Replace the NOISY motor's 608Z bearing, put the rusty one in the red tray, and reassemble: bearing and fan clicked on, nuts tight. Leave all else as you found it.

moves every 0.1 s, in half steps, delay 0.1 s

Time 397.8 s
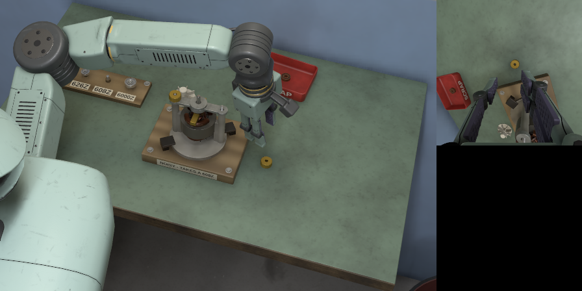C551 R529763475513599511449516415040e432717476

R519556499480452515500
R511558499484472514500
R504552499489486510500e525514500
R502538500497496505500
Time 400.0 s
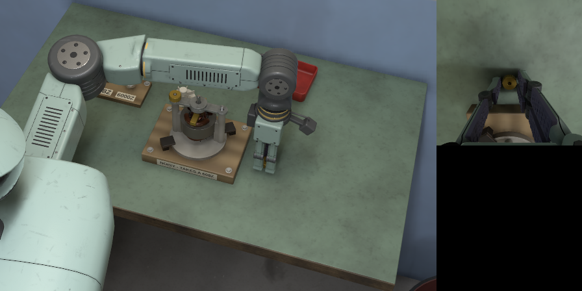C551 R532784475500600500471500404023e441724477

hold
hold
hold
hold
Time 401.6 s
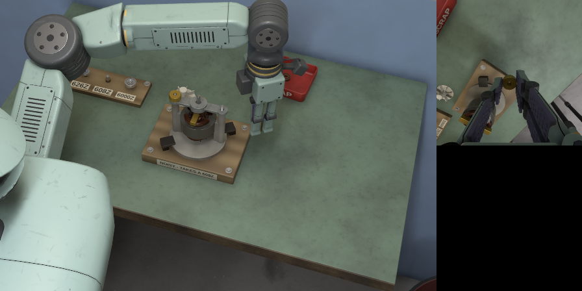C551 R524754477500600500544500410022e435707472

R471444509500418500500
R470448511500420500500e479480493
R469460509500420500500e478488497
R466472510498420501500
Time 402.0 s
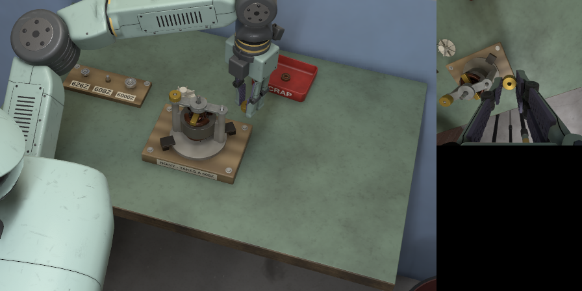C551 R518743479500600500586500449022e430704471

R466484510500420502500e471496499
R464490511500418500500e468502502
R466500512500422500500
R470504511500424500500e471498499
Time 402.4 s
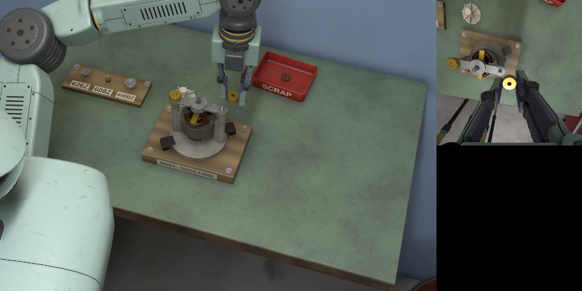C551 R511741481500600500600500497022e425703471

R480510505500432502500e482512506
R489518503500444500500e488512505
R495522503500460500500
R498522500500476500500
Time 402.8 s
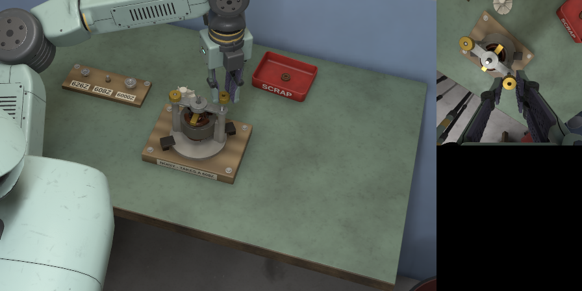C551 R507744482500600500591500541022e421704471

R500514498500488500500
R500506500
hold
hold
R500504500
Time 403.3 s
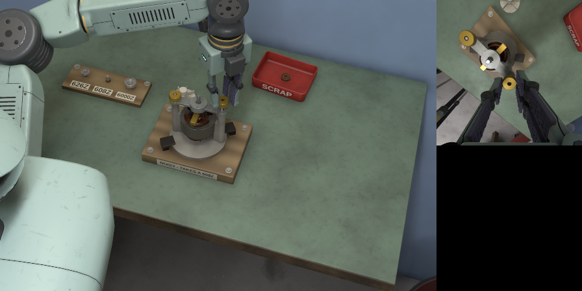C551 R507746482500600500588500548022e420704471

R500510500
R500514500
R500514500
R500512500
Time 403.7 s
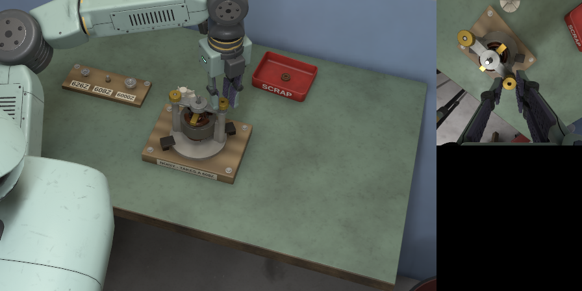C551 R507748482500600500588500548022e419705471

R500512500
hold
R500502500
hold
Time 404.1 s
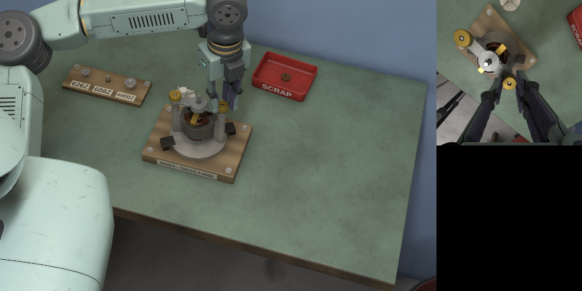C551 R507750482500600500588500548022e419706472

hold
R500502500500546500500
R500502500500592500500
R500502500500614500500
R500502500500616500500
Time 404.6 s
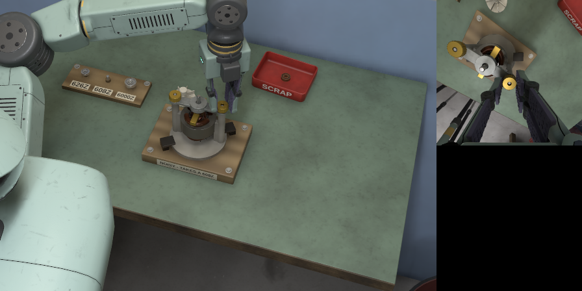C551 R507750482500600500598500520022e419708473

R500502500500616500500
R500502500500618500500
R500502500500618500500e505512505
R500502500500618500500
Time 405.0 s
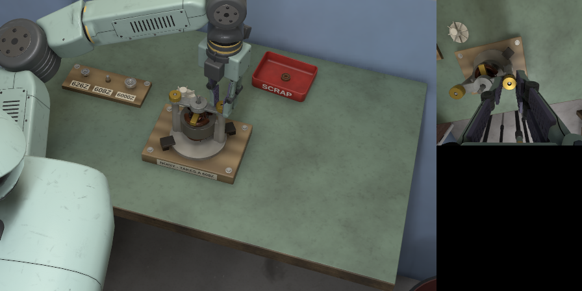C551 R507750482500600500574500433022e421715476

R500502500500614500500e500498500
R500502500500616500500e499496498
R498502500500618500500
R498502500500616500500e500500500
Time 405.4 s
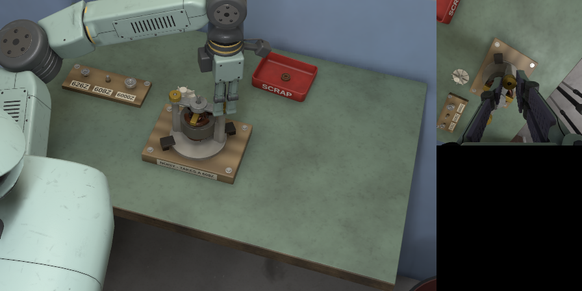C551 R507750482500600500512500401022e421715476

R498502500500616500500
R498502500502616500500e500504502
R498502500500618500500e500494498
R498502500500614500500
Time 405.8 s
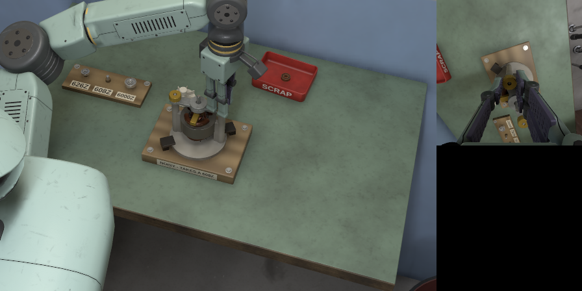C551 R507750482500600500428500431022e421715476

R498502500500616500500e498500500
R498502500500618500500e498500500
R498502500500618500500e498500500
R498500500500614500500e496496499
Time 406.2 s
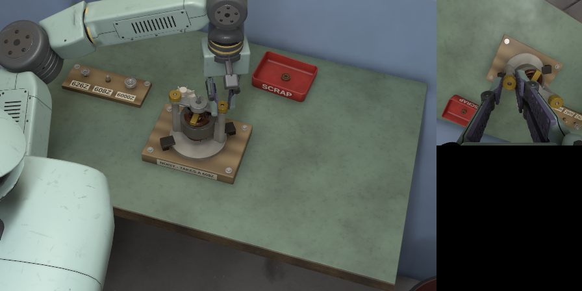C551 R507750482500600500400500506022e421715476

R498500500500616500500
R500500502500616500500
R500500502500618500500e498502500
R500500500500610500500
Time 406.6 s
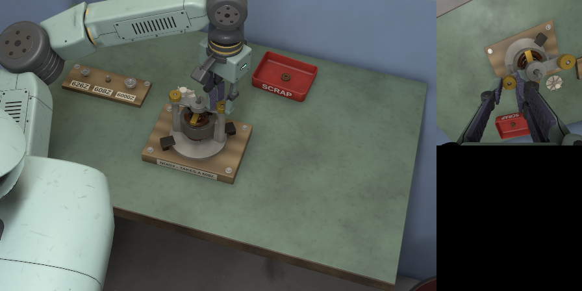C551 R507750482500600500436500577022e422716476

R500500500500572500500e496498499
hold
hold
hold
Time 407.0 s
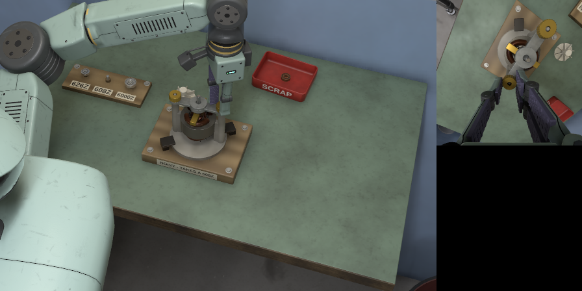C551 R507750482500600500473500596022e422716476

R500500502500450500510
R500500500500402500500
R500500500500376500500
R500500500500374498500
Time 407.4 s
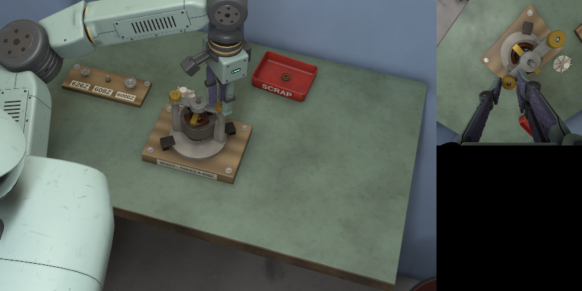C551 R507750482500600500435500576032e421712475

R500500500500374500500e490460483
R500500500500376500500e494466484
R500500500500374500500e498486493
R500500502500372500500e496498499
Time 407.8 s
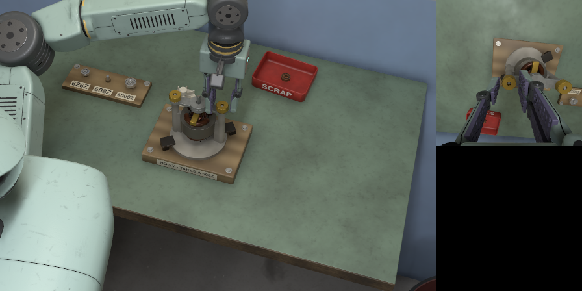C551 R507750482500600500400500497032e419706472

R500498502500374500500e500502502
R500500500500376500500e498500500
R500500498500376500500e498502500
R500500500500376500500e499498498
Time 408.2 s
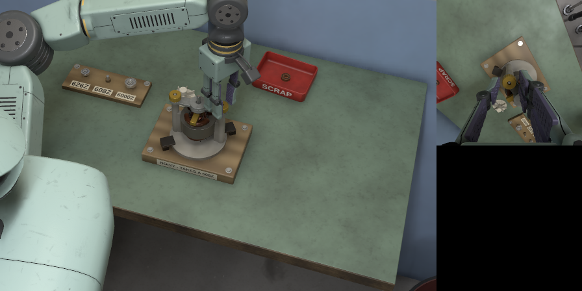C551 R507750482500600500439500421032e419706472

R500500500500372500500e500500500
R500500500500376500500e498498500
R500500500500374500500e500502502
R500500500500374500500e498498500
